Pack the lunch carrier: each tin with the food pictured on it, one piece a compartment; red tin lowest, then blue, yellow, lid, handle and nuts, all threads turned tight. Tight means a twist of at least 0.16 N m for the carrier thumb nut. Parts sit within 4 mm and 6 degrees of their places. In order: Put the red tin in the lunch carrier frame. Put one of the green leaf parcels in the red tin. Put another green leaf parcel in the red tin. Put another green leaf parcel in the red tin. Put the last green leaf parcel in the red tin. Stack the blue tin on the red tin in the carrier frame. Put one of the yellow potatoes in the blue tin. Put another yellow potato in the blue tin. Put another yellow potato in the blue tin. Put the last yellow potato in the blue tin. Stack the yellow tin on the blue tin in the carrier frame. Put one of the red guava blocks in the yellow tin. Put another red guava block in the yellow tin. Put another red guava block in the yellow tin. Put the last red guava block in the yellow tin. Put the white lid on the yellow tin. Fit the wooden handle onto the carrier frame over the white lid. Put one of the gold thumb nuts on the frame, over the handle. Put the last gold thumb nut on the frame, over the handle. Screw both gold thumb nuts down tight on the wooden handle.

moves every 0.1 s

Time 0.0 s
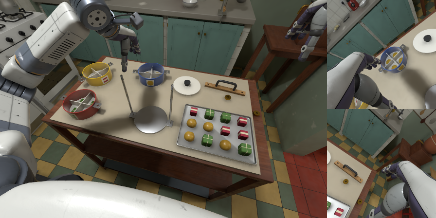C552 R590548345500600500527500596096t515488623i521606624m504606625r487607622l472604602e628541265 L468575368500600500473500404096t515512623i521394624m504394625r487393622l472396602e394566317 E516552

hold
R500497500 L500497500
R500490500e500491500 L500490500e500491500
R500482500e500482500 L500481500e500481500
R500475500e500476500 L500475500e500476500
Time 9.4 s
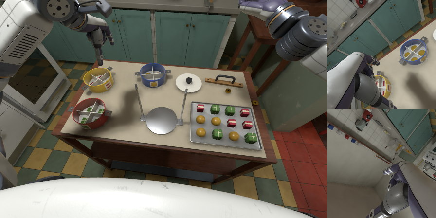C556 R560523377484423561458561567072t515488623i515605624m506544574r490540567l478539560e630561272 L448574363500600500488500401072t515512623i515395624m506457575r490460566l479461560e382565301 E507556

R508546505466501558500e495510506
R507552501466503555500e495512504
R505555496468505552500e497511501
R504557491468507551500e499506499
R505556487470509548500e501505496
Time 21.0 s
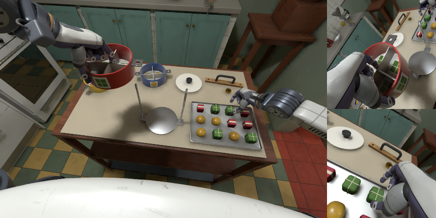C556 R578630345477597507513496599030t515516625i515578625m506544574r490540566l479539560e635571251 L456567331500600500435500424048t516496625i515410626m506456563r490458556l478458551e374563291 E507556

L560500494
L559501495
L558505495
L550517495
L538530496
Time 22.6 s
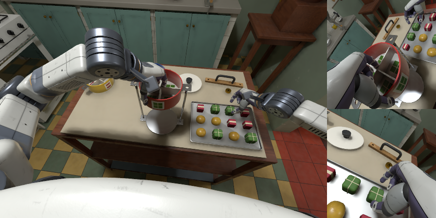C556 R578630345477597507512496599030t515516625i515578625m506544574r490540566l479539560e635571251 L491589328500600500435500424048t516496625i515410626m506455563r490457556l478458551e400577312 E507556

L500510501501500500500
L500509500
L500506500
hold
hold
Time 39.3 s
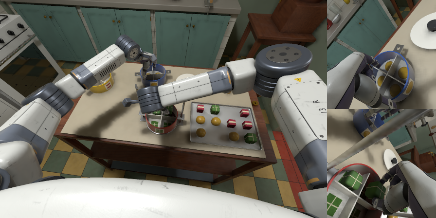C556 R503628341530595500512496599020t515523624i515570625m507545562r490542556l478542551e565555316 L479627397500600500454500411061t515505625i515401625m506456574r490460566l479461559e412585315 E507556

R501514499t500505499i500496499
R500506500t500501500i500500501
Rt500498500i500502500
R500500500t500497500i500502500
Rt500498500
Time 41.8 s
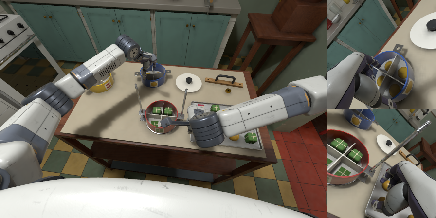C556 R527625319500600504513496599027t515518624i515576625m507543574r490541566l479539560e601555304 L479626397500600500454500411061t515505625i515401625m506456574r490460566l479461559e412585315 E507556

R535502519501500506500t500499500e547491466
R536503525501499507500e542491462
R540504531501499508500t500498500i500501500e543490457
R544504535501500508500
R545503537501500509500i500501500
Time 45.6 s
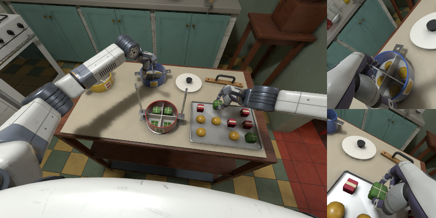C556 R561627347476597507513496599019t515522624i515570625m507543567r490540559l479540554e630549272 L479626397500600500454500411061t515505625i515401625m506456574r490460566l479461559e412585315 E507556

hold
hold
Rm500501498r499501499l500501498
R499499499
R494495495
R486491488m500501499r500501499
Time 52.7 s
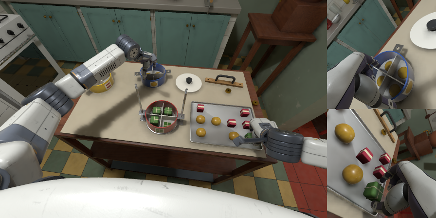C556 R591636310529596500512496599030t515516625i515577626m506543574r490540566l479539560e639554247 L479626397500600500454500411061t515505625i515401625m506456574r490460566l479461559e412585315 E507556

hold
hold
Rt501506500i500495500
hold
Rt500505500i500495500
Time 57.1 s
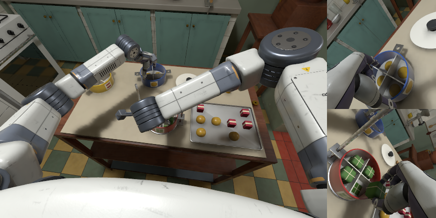C556 R503619324530595500513496599020t515523624i515571625m506545562r490543556l478542551e562547317 L479626397500600500454500411061t515505625i515401625m506456574r490460566l479461559e412585315 E507556

R497527511
R499524505
R501516500t500504499i500495499
R502508499t500499500i500499500
Rt500497500i500502500
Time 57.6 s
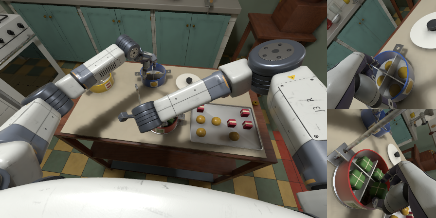C556 R502628327529596500512496599020t515523624i515572626m506545562r490543556l478542551e561553316 L480626397500600500454500411061t515505625i515401625m506456574r490460566l479461559e412585315 E507556

Rt500497500i501502500
Ri500502500
Ri500501500m500500501r500500501l500500501
Rm500499505r500498504l500499504
Rm500499508r500499503l500499503
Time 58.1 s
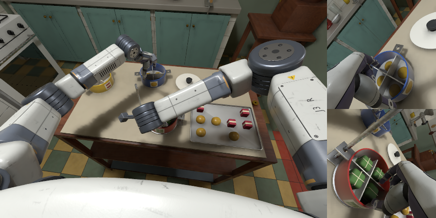C556 R502629327529596500512496599024t515520624i515574626m506545564r490542557l478541552e561553317 L479626397500600500454500411061t515505625i515401625m506456574r490460566l479461559e412585315 E507556

Rm500499508r500498506l501498505
Rm500500506l501500503
Rm500500504r500500504l500500503
R500499499r500500502l500500502 L500501500
R501491496500501500500m500500502r500500502e499494500 L500507500
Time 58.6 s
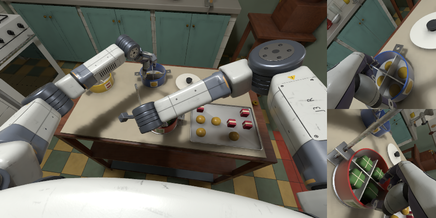C556 R502628327529596500512496599024t515520624i515574626m506544573r490541563l478540557e561553317 L479626397500600500454500411061t515505625i515401625m506456574r490460566l479461559e412585315 E507556

R503484491500503501500t500499500r500500502e501491500 L500514501
R509487481501506503500r500500502l501500501e508494500 L500521501
R517495473501509505500t500498500i500501500 L500524500
R527500474501512506500 L500521500
R535502479501513506500i500501500l500499501 L500517500t500496500i500505500
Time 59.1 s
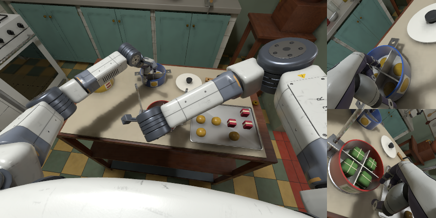C556 R508624318523597499524496597026t515519624i515575626m506544574r490541566l479540559e567552316 L480635397500600500454500411061t515505625i515401625m506456574r490460566l479461559e413589314 E507556

R542503487502513506500 L500510500
R547503492502512506500t500498501i500501500e543493489 Lt500496500i500504500
R553503496503514506500e545475488 Lt500496500i500504500
R558502496503515506500t500498500i500502500e550477481 Lt500496500i500505500
R560502496504516507500e558487473 L500500500
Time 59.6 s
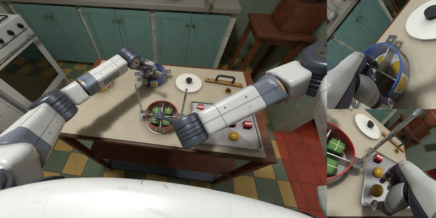C556 R532625313512599499547495588028t515517625i515576626m506544574r490541566l478539560e589548310 L480638397500600500454500411051t516498625i515409625m506456574r490460566l479461559e414590313 E507556

R561503496504516507500i500502500e562497464 Lt500501500i499500500
R561502496505515506500t500499500e562495458 Lt500495500i500506500m500500499r500500499l500500499
R560502496505515506500t500499500i500502500e558496451 Lt500488501i501512501m500500497r500500497l500500497
R559501496505515506500e557502441 Lt500483500i501516500
R555504496505515505500t500499500e551512437 Lm500500497r500500497e501501500
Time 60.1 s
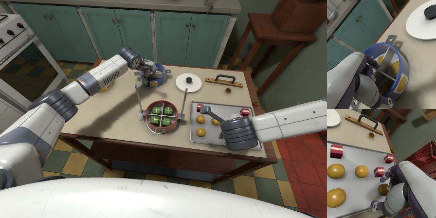C556 R563626312500600506569496572031t515516624i515579626m506544574r490541566l478539560e620546287 L480638397500600500454500411048t515497625i515411626m506456572r490460564l479461557e414590313 E507556

R542508497504511503500e536517448 Lt500484500i501517500m500500497r500500497l501499498
R527512498503507502500e520516466 Lm500500497l501499498
R512509500e508511484 L500498501m500500497r500500497l501499498
R503504500 L499495500t501485500m500500497r500500497l500500498
L499487500
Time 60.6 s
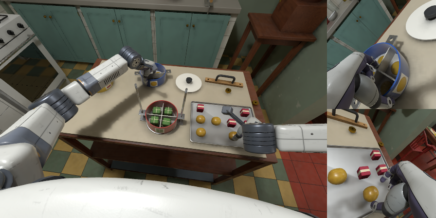C556 R575630311497599510577496563032t515515624i515579626m506544574r490541566l478539560e631552271 L479637397500600500454500411048t515496625i515411626m506456567r490460560l479459554e414590313 E507556

L500482500m500500497r500499497l500500498
L501479500
L500482500
L500489500m500499498r500499499l500499499
hold
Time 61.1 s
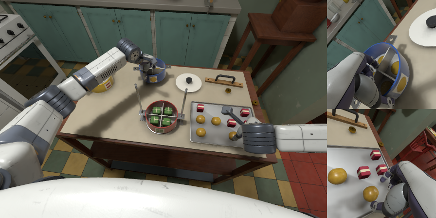C556 R575630311497599510577496563032t515515624i515579626m506544574r490541566l478539560e631552271 L479630397500600500454500411048t515496625i515411626m506456564r490459557l479459552e413587315 E507556

hold
Lt502484500r499499499
hold
L500494500
L500484500e497491503
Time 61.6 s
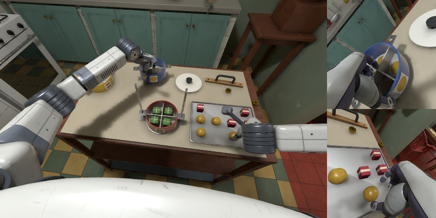C556 R575630311497599510577496563032t515515624i515579626m506544574r490541566l478539560e631552271 L480628397500600500454500411048t516496625i515411626m506455563r490458556l478458551e413587314 E507556

L502472494500501499500e493488503
L507464482500502500500e490488501
L511460471500503500500e489489500
L514459466500504500500
L515459463500504500500
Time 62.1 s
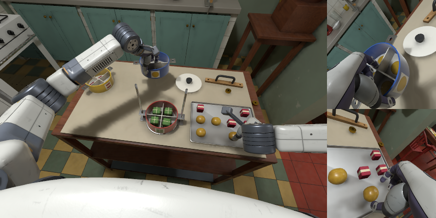C556 R575630311497599510577496563032t515515624i515579626m506544574r490541566l478539560e631552271 L484610386500600500450500413048t516496625i515411626m506455563r490458556l478458551e408581315 E507556

L515460464500504500500
L515461463500504500500
L515461463500504500500
L515462462500504500500
L513464460500504500500
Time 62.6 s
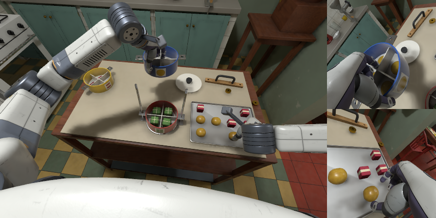C556 R575630311497599510577496563032t515515624i515579626m506544574r490541566l478539560e631552271 L491592369500600501445501416048t516496625i515411626m506455563r490458556l478458551e407576317 E507556

L510470456500505500500
L505478451500505500500
L500487447500504500500e490495497
L495494445500504500500
L493500445500504500500
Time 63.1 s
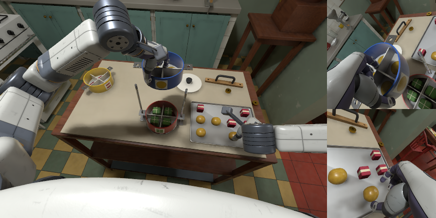C556 R575630311497599510577496563032t515515624i515579626m506544574r490541566l478539560e631552271 L493582341500600502438502421048t516496625i515411626m506455563r490458556l478458551e404573317 E507556

L493504449499504500500
L495510460499503500500
L498517479
L500517494
L500509500
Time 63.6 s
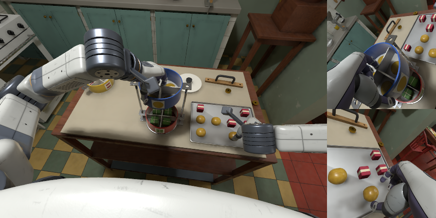C556 R575630311497599510577496563032t515515624i515579626m506544574r490541566l478539560e631552271 L491588328500600502436502423048t516496625i515411626m506455563r490458556l478458551e400576313 E507556

Lt500484500r500499499l500500499
hold
hold
hold
L501503501501501500500
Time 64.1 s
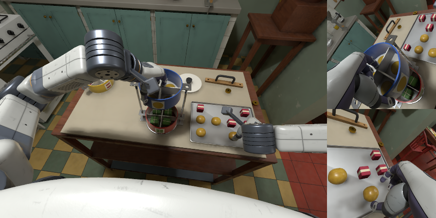C556 R575630311497599510577496563032t515515624i515579626m506544574r490541566l478539560e631552271 L491589328500600502436501423048t516496625i515411626m506455563r490457556l478458551e400577313 E507556

L501506502
L500508501
L499507500
L500507499
L500506500
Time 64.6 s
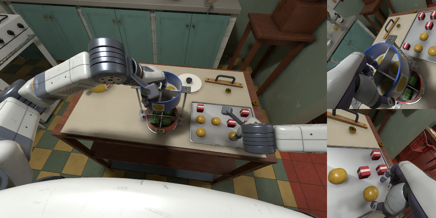C556 R575630311497599510577496563032t515515624i515579626m506544574r490541566l478539560e631552271 L491593328500600502435502424048t516496625i515411626m506455563r490457556l478458550e399579311 E507556

hold
hold
hold
L500509499
L500519500
L500531500
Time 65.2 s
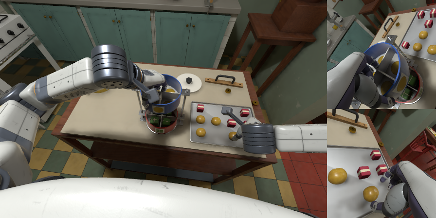C556 R575630311497599510577496563032t515515624i515579626m506544574r490541566l478539560e631552271 L491597328500600502435502424048t516496625i515411626m506455563r490457555l478458550e398581309 E507556

L500537500
L500542499
L500541500
L500534500
L500526500
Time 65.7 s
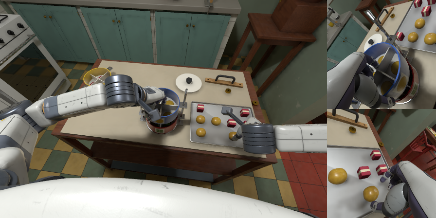C556 R575630311497599510577496563032t515515624i515579626m506544574r490541566l478539560e631552271 L491616328500600502435502424048t516496625i515411626m506455563r490457555l478458550e395590301 E507556

L500518500
L500512500t500488500i500512500e498501497
L500506499t500496500i500504500
Lt500501500i500499500
L500499500500500500500t500503500i500497500
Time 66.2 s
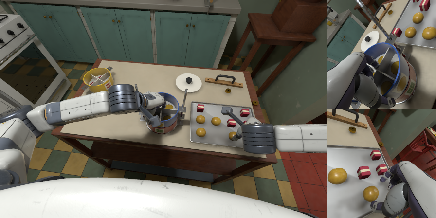C556 R575630311497599510577496563032t515515624i515579626m506544574r490541566l478539560e631552271 L491622328500600502435502424050t516498625i515410626m506455563r490457555l478458550e394591299 E507556

Lt500505500i500495500
Lt499506500i500494500m500501505r500502504l501501504
Lt499504500m500502507r500501503l500501503
Lm500502508r500502507l501502506
Lm500500506r500501504l500501503
